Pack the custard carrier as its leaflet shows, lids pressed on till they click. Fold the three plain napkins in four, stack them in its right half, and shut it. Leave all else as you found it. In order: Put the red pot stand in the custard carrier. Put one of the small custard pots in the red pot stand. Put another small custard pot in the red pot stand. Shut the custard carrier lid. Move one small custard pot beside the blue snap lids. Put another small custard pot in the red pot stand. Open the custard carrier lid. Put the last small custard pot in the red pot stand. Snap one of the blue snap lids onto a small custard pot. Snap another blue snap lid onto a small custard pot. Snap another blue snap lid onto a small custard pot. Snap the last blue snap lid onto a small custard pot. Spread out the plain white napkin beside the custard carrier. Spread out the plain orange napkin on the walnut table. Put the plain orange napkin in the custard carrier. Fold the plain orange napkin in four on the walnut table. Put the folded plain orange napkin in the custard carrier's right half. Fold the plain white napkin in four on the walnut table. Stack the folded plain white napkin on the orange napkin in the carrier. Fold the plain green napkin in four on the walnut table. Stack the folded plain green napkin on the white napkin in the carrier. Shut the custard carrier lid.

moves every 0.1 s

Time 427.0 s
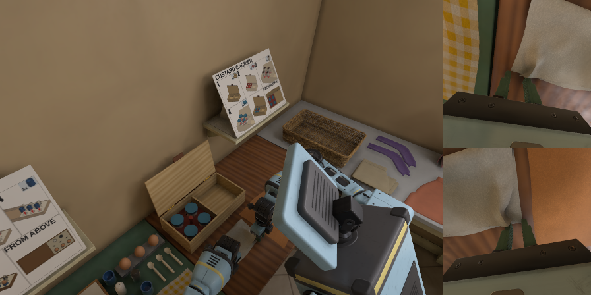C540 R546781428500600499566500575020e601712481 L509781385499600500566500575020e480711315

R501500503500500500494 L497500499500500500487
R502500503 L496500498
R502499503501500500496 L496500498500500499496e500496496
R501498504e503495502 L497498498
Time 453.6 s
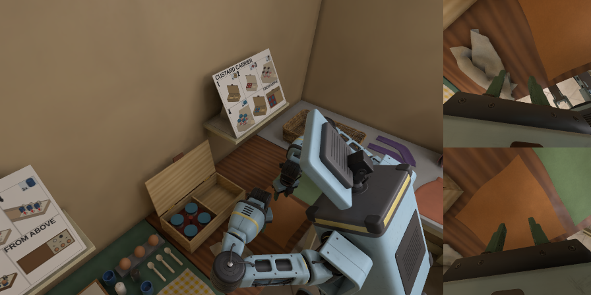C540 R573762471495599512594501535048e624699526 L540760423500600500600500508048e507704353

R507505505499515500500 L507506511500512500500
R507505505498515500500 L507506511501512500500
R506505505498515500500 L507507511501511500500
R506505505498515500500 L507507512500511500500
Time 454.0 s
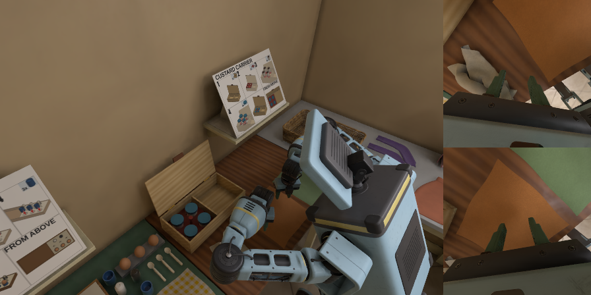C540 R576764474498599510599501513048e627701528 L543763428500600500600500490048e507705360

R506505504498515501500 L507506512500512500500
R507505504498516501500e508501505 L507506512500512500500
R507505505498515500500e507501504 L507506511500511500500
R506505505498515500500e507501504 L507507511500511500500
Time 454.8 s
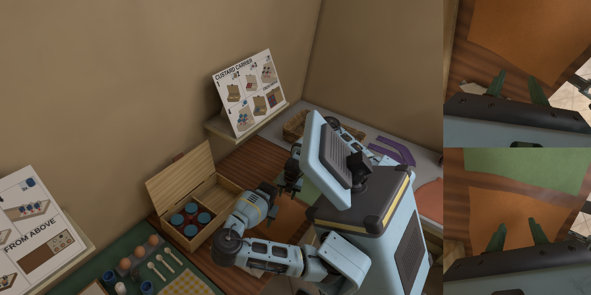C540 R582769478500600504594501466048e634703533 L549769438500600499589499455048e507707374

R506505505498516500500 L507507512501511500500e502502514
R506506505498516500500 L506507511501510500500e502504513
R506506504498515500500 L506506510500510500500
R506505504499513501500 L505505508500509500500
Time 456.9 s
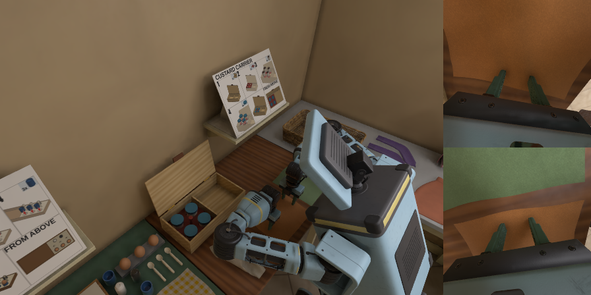C540 R587781481500600501575500434048e640711536 L554781445500600500575500434048e508714384

hold
R500501500
R500502500 L500502500
R500503500 L500503500
R500503500 L500503500
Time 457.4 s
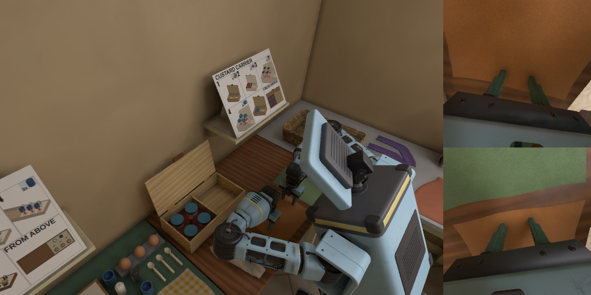C540 R587781481500600501575500434048e640711536 L554782445500600500575500434048e508714384

R500504500 L500503500
R500504500 L500503500
L500503500
hold
L500504500
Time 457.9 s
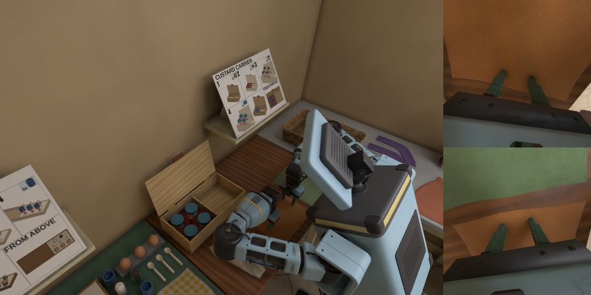C540 R587782481500600500575500434048e639712536 L554782445500600500575500434047e508715384

hold
hold
R500504500500500500494 L500503500500500500494
hold
R500503500
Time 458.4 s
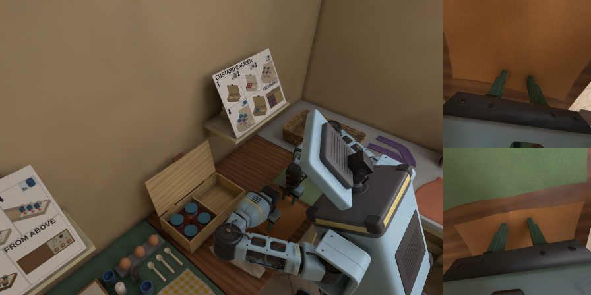C540 R587782481500600500575500434042e639712536 L554782445500600499575500434042e508715384

hold
R500503501500500500495 L499503501501500500495
hold
hold
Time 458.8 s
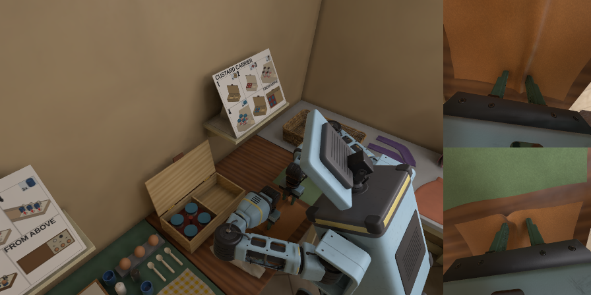C540 R587782481500600500575500434037e639712536 L554782445500600500575500434037e508715384

L500502500
R500503501500500500494 L500503500500500501494
R500504501
hold
R500503500
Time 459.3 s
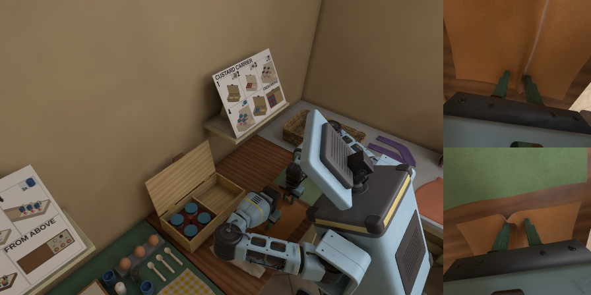C540 R587782481500600500575500434031e640712536 L554782445499600500575500434031e508715384

R500503500500500500494 L499503500500500500495
hold
hold
R500504501
R500504501500500500495 L499503501500499500494
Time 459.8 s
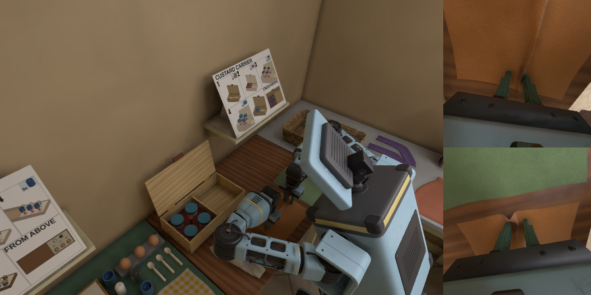C540 R587782481500600500575500434026e640712536 L554782445500600500575500434026e508715384

hold
R500503501
hold
R500503501500500500494 L499503500500500500494
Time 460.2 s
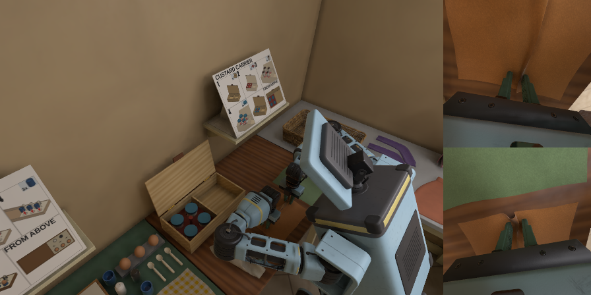C540 R587782481500600500575500434016e640712536 L554782445500600500575500434015e508715384

hold
R500504501
hold
R500503501500500499494 L499503500500500500495
hold
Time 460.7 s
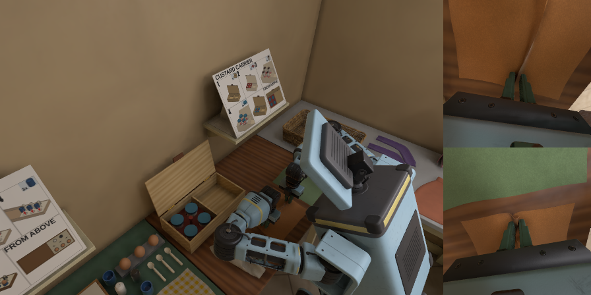C540 R587782481501600500575500434010e640712536 L554782445500600500575500434011e508715384

hold
R500504500
R500504500500500500497 L499503500500500500496
hold
R500503501
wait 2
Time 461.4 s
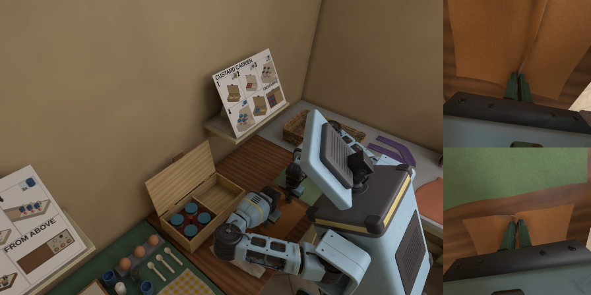C540 R587782481500600500576500434008e639712536 L554782445500600500575500434005e508715384

R500504501
hold
hold
hold
R500503501
hold
hold
R500504501
hold
hold
R500503501 L499504500
hold
L499503500
R500504501
hold
hold
R500503501
hold
hold
R500504501
hold
hold
R500503501
hold
hold
R500504501
hold
hold
hold
R500503501
hold
hold
R500504500
hold
hold
R500503501
hold
hold
R500504501
hold
hold
hold
R500503501 L499504500
hold
L499503500
R500504501
hold
hold
R500503501
hold
hold
R500504501
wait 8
R499500500 L499500500
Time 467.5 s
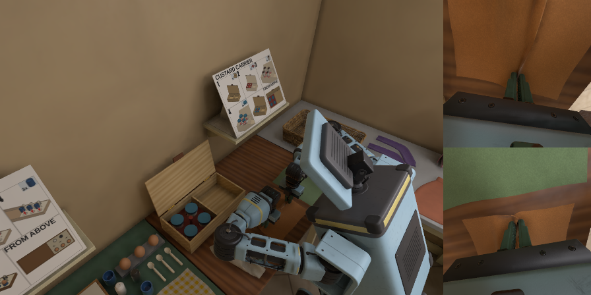C540 R587782481500600500575500434008e640712536 L554782445500600500575500434005e508715384

hold
R500501501500500500495 L500501501500500500495
hold
hold
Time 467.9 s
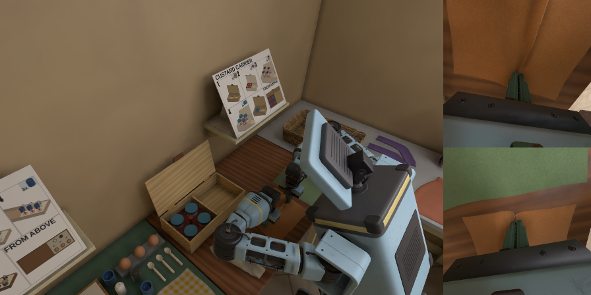C540 R587782481501600500575500434002e640712536 L554782445500600500575500434002e508715384

hold
R500500500 L500500500
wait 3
R500500500500500500515 L500500500500500500514
R500500500500500500509 L500500500500500500509
R500500500500500500495 L500500500500500500495
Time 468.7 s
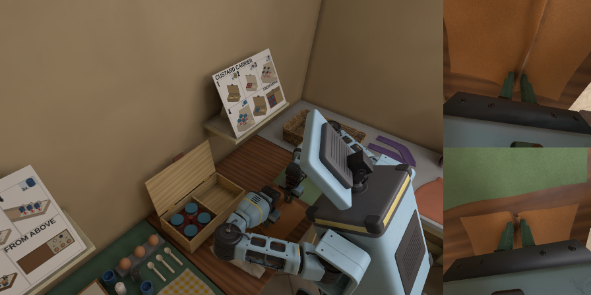C540 R587782481501600500575500434016e640712536 L554782445500600500575500434015e508715384

R500500500500500500491 L500500500500500500492
R500500500500500500495 L500500500500500500495
hold
hold
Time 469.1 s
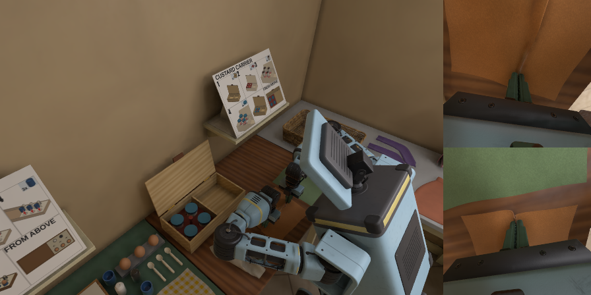C540 R587782481501600500575500434002e640712536 L554782445500600500575500434002e508715384

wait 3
R500501500
L499500500
R500497501500501500500 L499497500
R499493501 L499493501
R498490502500500501500 L498489502
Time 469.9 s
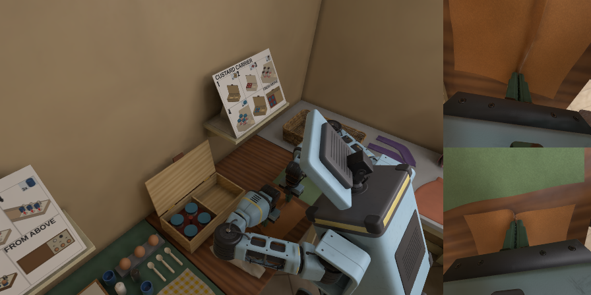C540 R586780482500600500575500434002e640711536 L553780445500600500575500434002e508714384

R497488503 L497487502
R496486504 L496486503
R494485505 L495485505
R493485506 L494485506
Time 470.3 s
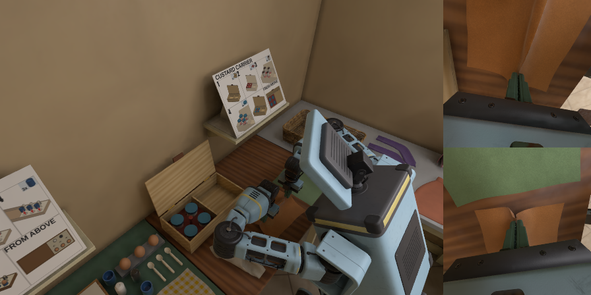C540 R584773484500600500575500434002e641708536 L551774447500600500575500434002e508711383

R492484507 L492484506
R492484508 L492484507
R492484508 L492484507
R491485507 L492484507
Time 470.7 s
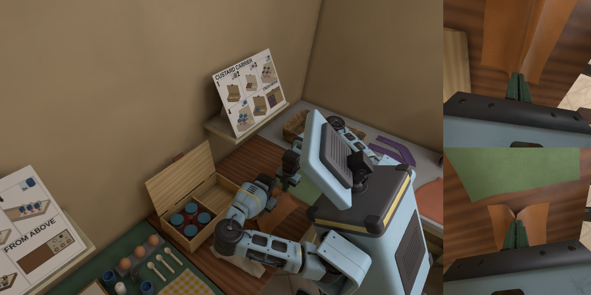C540 R581766487500600500575500434002e641705536 L548767450500600500575500434002e508708384

R491485508 L492484508
R491485508 L491486508e501489501
R490485509 L491486508
R490486509 L490486509501500501500
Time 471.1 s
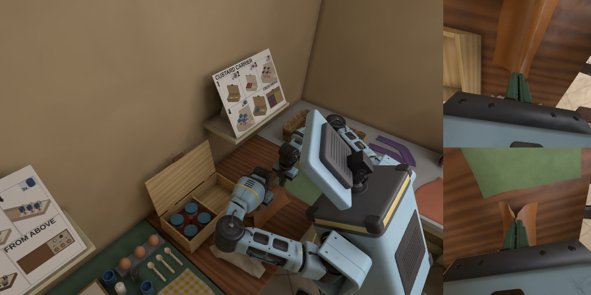C540 R577760490500600500575500434002e640702535 L544761453500600500575500434002e509704384

R490486509e499491498 L490486509
R490487509e498490497 L490486509500500500500
R490487509 L490486508
R491488508 L491488508
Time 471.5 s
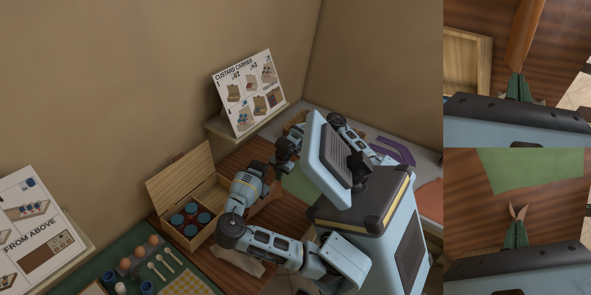C540 R572753494500600500575500434002e639699534 L539754457500600500575500434002e510702386

R492490507 L493490507
R494493505 L495493504
R497496503 L497495503
R499498501
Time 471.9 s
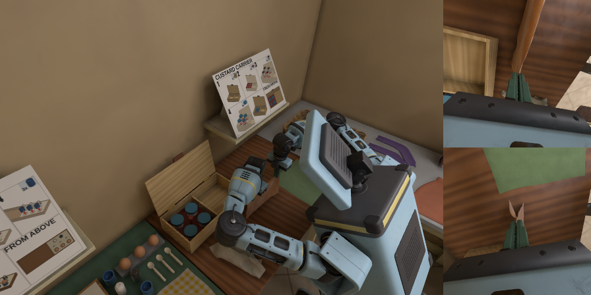C540 R570751496500600500575500434002e639698534 L537751459500600500575500434002e510700387

hold
hold
hold
hold
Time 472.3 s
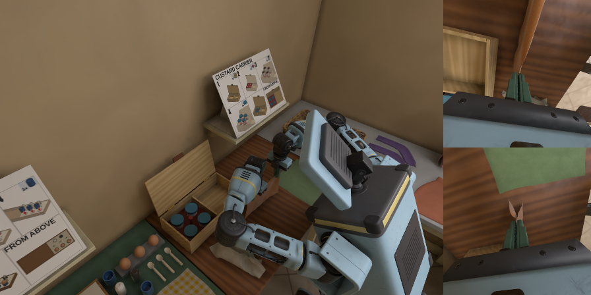C540 R570751496500600500575500434002e639697534 L537751459500600500575500434002e510700387

hold
hold
hold
hold
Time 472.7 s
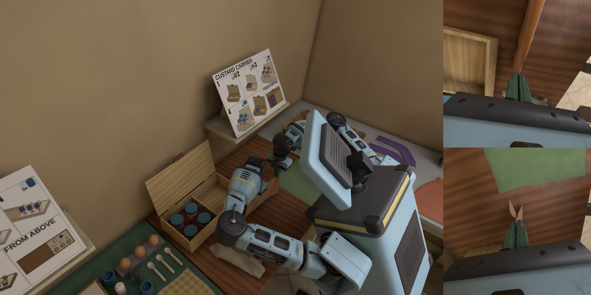C540 R570751496500600500575500434002e639697534 L537751459500600500575500434002e510700387

hold
hold
hold
R499501501 L499501501
R498503502500501500500 L498503501
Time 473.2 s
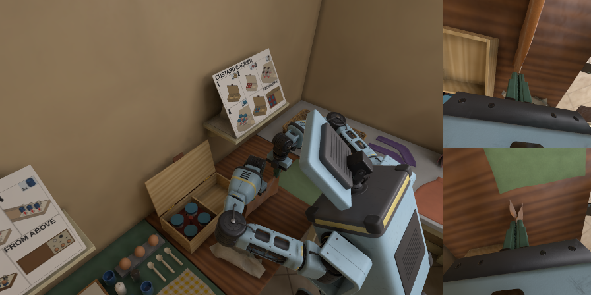C540 R570751496500600500575500434002e638697534 L537752459500600500575500434002e510700387

R498506502 L498506502
R498507501501500501500 L498508502
R500509499502500502500 L500510500501500501500
R502511497502500502500 L502511498503500502500
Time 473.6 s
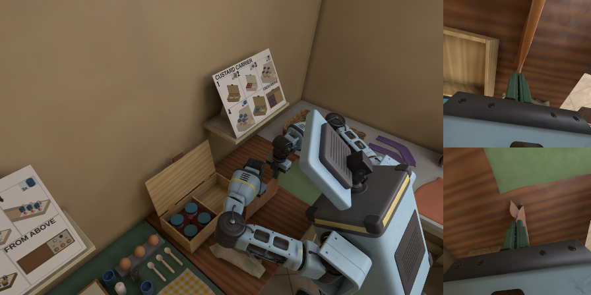C540 R569755497498600502575503433002e638699534 L537755460499600501575502434002e510702387

R505511495503500502500 L505511495503500503500
R507511494503500503500 L507511494503500504500
R508511493503500504500 L508512493503500504500
R509511493503500504500 L508512493503500503500e498500495
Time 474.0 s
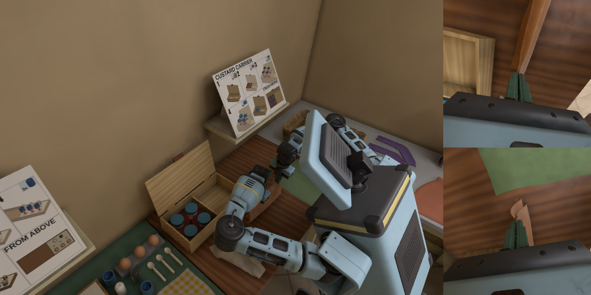C540 R573760494493600506574509434002e640700535 L540761457493600506575509434002e509704385

R509511493503500504500 L508511493503500503500
R508511492503500504500 L508510492503500504500
R508511492504500504500 L508511492504500504500
R508511492504500504500 L508511493504500504500
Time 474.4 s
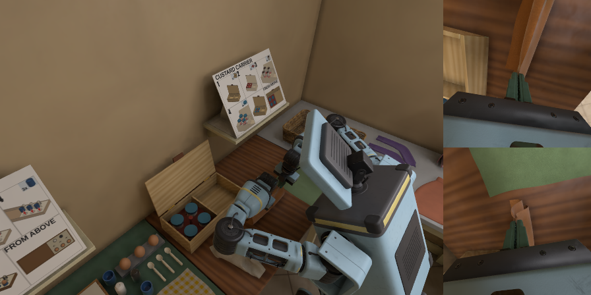C540 R576765491487598512573518434002e641702536 L544765454487599512574517435002e509705383

R509511492503500504500 L509511493504500504500
R509510493503500504500 L509511493504500504500
R508510493504500504500 L508510492503500505500
R508510492504500504500 L508510492503500505500
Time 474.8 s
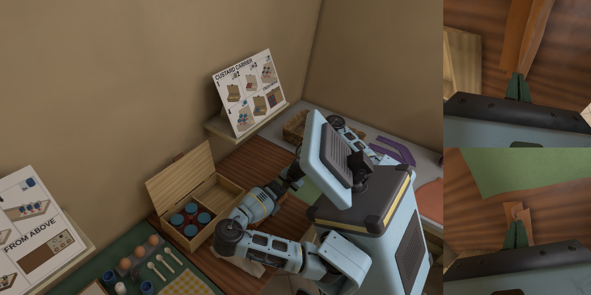C540 R580769487481597517572526436002e641703536 L547770450480597517572526436002e508707383

R509510492504500504500 L509510492504500504500
R509509492504500504500 L509510492504500504500
R509508491504500504500e495501498 L509509492504500504500e500503503
R510509491504500504500e494502498 L510509492504500504500
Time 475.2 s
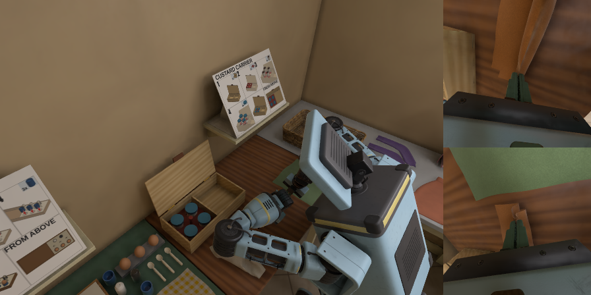C540 R584773484475594522570533437002e639705535 L551774447475594522571533438002e508709384

R509508492504500504500e493505498 L509509492503500504500
R509508492504500504500e491505496 L509508492503500504500
R508508493503500504500e492506496 L508508493503500504500
R506506494502500503500e493505496 L507506494503500504500
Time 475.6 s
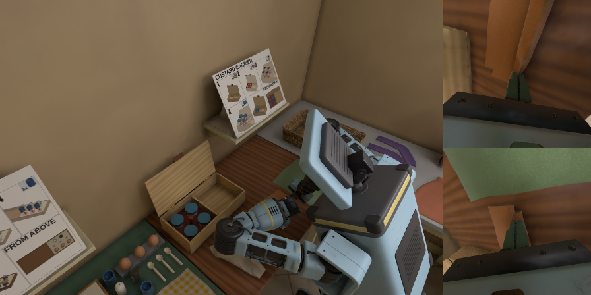C540 R588777480469591528568542439002e636707534 L555778443469591527568541440002e509711387

R505505496502500502500e495503499 L505506495
R503502497 L503502498501500501500
hold
R500500500
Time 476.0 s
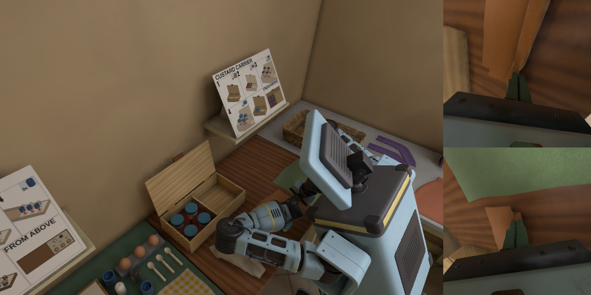C540 R589778479468590529567543440002e634708533 L556779443468590529568543440002e509713388

hold
hold
R502501499499500498500 L501501498499500498500
R504501497496499496500 L504502496496500496500
R506502495493499493500 L506502495493500493500
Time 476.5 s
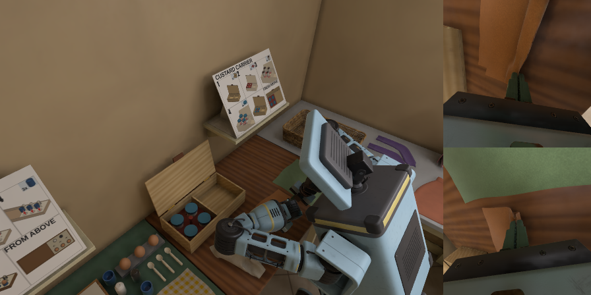C540 R590778478472592525569538439002e635708534 L558779441471593525569538439002e509713388

R507503494492500491500 L508502494492500491500
R506502494493500492500 L506502494493500492500
R505501495495500495500 L504501496495500494500
R503501497497500497500 L503500498
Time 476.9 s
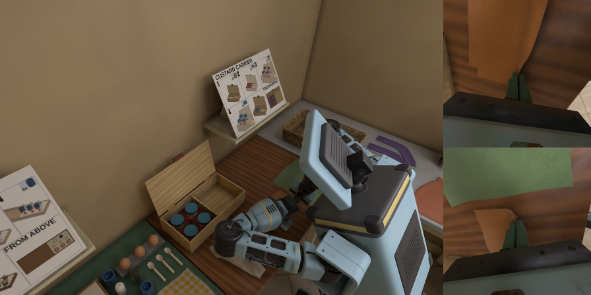C540 R592779476481597517572526436002e637709535 L560780439481597517573525436002e509713386

hold
hold
hold
R500500500500499500514 L500500499500500500514
R501499500500499500525 L501500499500500500526
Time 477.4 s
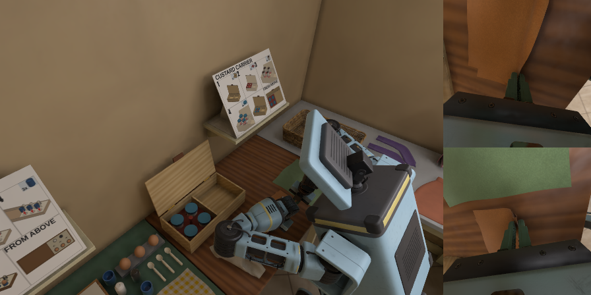C540 R593779476482597516573524436015e637709535 L560780439482597516573525436010e509713386

R502497499 L502498498499500500500
R503496498500500499508 L503496498499500499512
R503494497499500498500 L503493498498500498500
R502490497497500497500 L502491498497500497500
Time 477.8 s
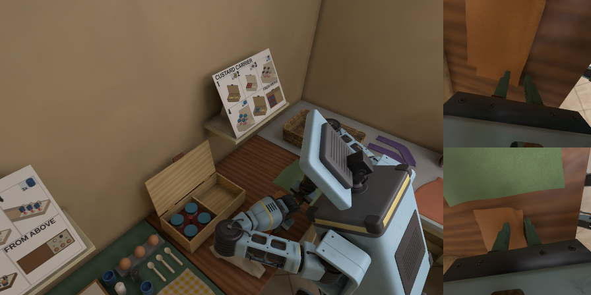C540 R594777475484598515574522436030e637708535 L562778438484598514573521435030e509712386

R500487500495500496500 L500488500496500495500
R498486502495500494500 L498486502495500494500
R495484505494500492500 L495483504493500493500
R493483507493500491500 L493482506492500492500
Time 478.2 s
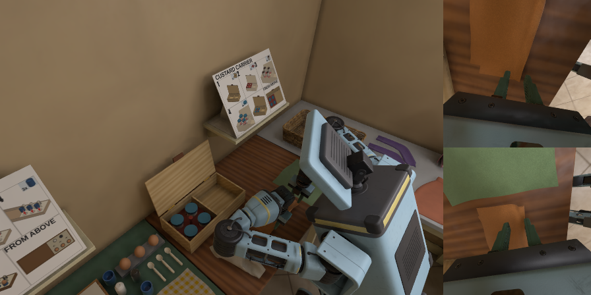C540 R593770476494600506575509435030e640705536 L560771439493600505575508434030e508709383

R494486506494500493500 L493485506494500493500
R495490504496500496500 L496490504496500495500
R497495502498501498500e501494499 L498495502498500497500
Re500497500
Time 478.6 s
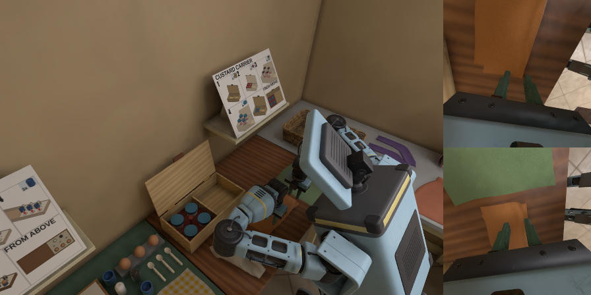C540 R591766478499600501575501434030e642703536 L558767441500600500575500434030e508707382

R500500500
hold
hold
R501500501 L501500501500497500500
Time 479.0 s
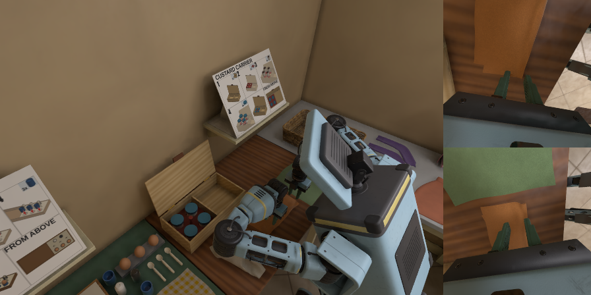C540 R591766478500600501575501434030e642703536 L558767441500600500575500434030e508707382

L501500503500495500505
R502499503 L502501505500491500500
R503499504500500500503 L502501507500487500504
R504499506 L503501508500485500500e502496508
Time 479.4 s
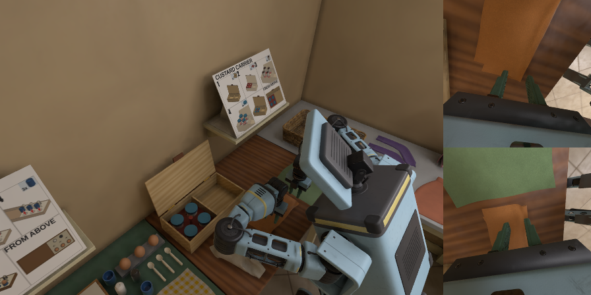C540 R592766479499600501575501434033e643703537 L559767443500600500585500447038e509708385

R505498507 L503500508500485500503
R506497508 L503500508500485500500
R507497509 L503500508500484500504
R507498510 L503501508500484500500
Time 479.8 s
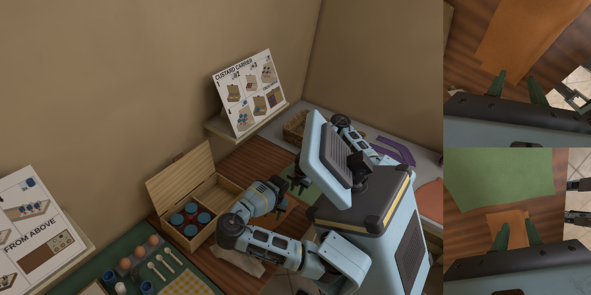C540 R595765483499600501575501434033e648703538 L561768447500600499595500469045e510707389

R507498511500500499504 L503501508500485500504
R508497511 L503501508501485500500
R508497510e514498503 L503500509501484500503
R507497511e516498504 L503500509500484500500
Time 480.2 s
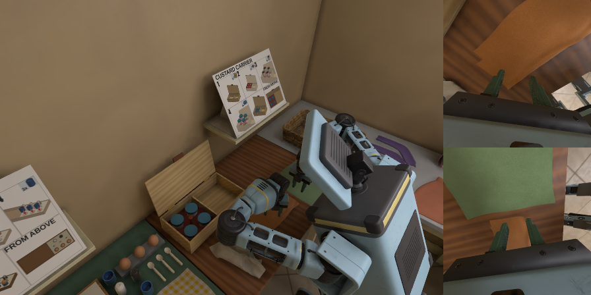C540 R598764488500600500575500434037e654703540 L562768451500600500600500493052e511707392

R507497511500500500504e515499503 L503501508500485500504
R508498510e514498502 L503501508500485500500
R508498510 L503501508500484500504
R507497511 L503500508500484500500
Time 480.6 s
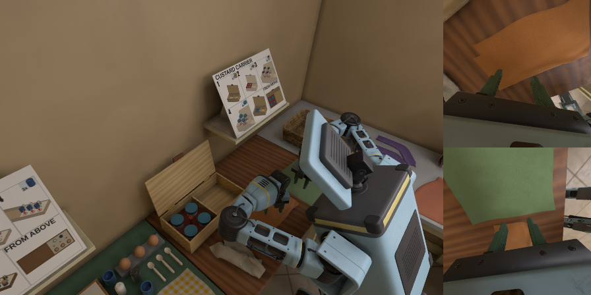C540 R601762493500600500575500434041e661703541 L563768454500600500599500517060e512707396

R507497511499500500503 L503501508500485500503
R508497511 L503501508500485500500
R508497511 L503503508500484500500e503499507
R507497511 L503505509501484500500e504499508
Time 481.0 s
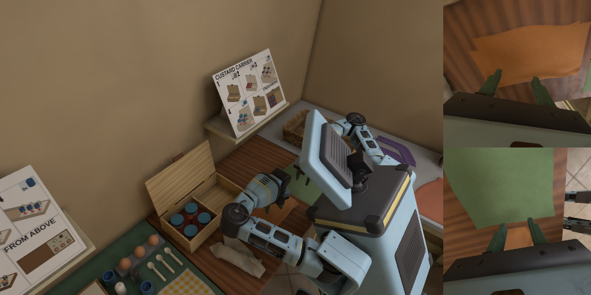C540 R604761497500600499575500434044e668703542 L564769457500600499593501538063e514707400

R507497511500500500503 L503507509501485500500e504500508
R507497511 L503508509500485500500
R507497511 L503510509500485500500
R507498511 L503511509500485500500
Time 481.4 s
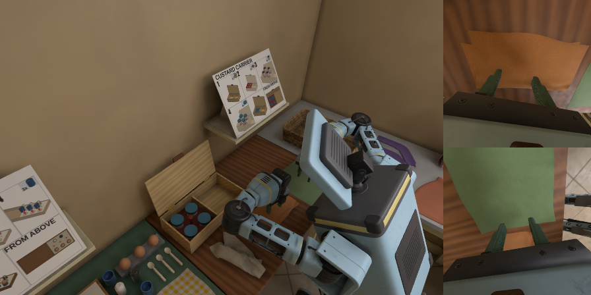C540 R608760503500600499575500434047e674704542 L566773462499600500580501561063e516708404

R506498510 L503510509500485500500
R505498509 L503510508500487500500
R505498508 L502511506501489500500
R504498506 L501512504501493500500
